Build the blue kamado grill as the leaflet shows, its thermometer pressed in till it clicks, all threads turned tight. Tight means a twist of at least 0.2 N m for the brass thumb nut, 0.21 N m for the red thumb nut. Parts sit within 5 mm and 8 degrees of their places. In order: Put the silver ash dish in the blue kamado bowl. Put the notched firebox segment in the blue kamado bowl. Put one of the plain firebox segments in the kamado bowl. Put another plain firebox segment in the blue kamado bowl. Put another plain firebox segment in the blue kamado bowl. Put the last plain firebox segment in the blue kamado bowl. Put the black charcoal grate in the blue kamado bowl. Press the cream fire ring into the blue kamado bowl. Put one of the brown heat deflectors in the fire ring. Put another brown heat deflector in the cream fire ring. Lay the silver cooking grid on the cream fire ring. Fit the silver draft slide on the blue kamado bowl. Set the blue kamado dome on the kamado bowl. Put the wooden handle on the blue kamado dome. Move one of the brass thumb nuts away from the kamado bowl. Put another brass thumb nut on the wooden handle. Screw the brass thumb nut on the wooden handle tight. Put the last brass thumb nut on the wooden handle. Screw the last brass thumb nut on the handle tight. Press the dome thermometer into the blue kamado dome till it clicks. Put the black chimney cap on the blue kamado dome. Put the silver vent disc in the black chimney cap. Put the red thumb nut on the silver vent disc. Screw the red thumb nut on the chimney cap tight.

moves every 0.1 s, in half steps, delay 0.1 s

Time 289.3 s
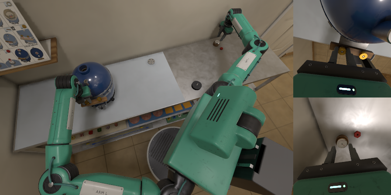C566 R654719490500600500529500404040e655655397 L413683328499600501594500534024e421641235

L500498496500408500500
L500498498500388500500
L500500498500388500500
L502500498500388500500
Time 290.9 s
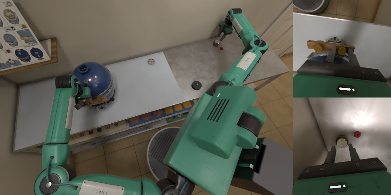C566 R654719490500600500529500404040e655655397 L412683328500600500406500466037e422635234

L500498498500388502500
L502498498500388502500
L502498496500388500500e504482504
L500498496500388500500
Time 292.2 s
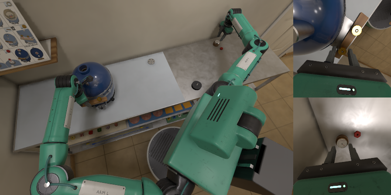C566 R653719490500600500529500404040e655655397 L412683328499600500559501419037e423630234

L500500496500590500500
L500500496500608500500
L500500498500610500500
L500500496500610500500
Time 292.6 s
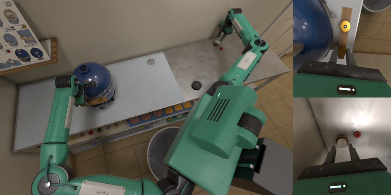C566 R654719490500600500529500404040e655655397 L412683328499600500511500401024e422632234

L500500496500610500500
L500500496500610500500
L500500496498610500500e500506506
L500500496498610500500
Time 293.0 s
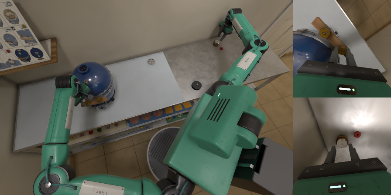C566 R654719490500600500529500404040e655655397 L412683328499600501435500424024e422634234

L500500496498610500500
L500500496500610500500
L500500496500610498500
L500500496500610498500
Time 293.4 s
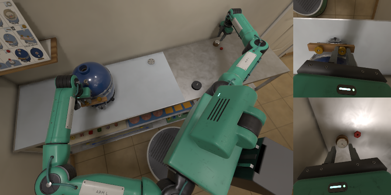C566 R654719490500600500529500404040e655655397 L412683328499600500401499485024e422636234

L500500496500610500500
L500500496500610500500
L500500496500608500500
L500500496498610500500e500504508
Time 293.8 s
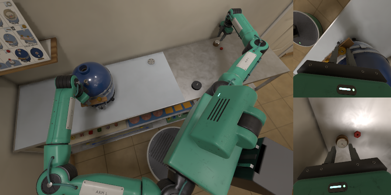C566 R654719490500600500529500404040e655655397 L412683328499600501428499570024e421638234

L500498496500474500500
hold
hold
L502498498
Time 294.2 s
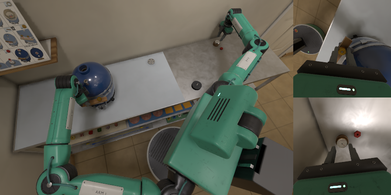C566 R653719490500600500529500404040e655654397 L412683328499600500440499580024e421638234

hold
L502498498500504500500
L502498498500514500500
L502498498500526500500
L502498498500530500500
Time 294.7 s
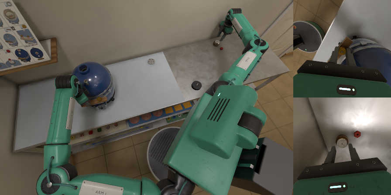C566 R653719490500600500529500404040e655654397 L412683328499600500436499577023e421638235

L502498498500528500500
L502498498502518500500
L502498496502510500500
hold
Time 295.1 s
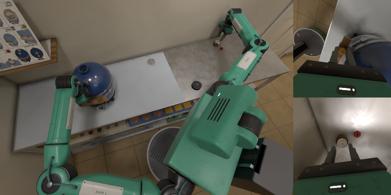C566 R653719490500600500529500404040e655654397 L412683328499600501449499586023e421639235

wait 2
L504498496500504500500
L506498494
L508498494
L510498494
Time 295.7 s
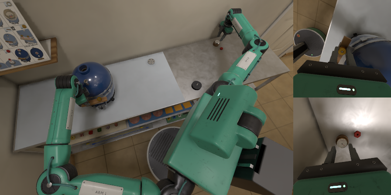C566 R653719490500600500529500404040e655654397 L412683328499600501450499586023e421639234

L510498494
hold
hold
R500496496500500500522
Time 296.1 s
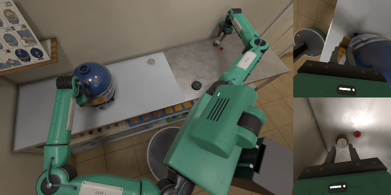C566 R653719490500600500529500404040e655654397 L413683328499600501449499586023e421639234

hold
hold
R502498498
R502500498
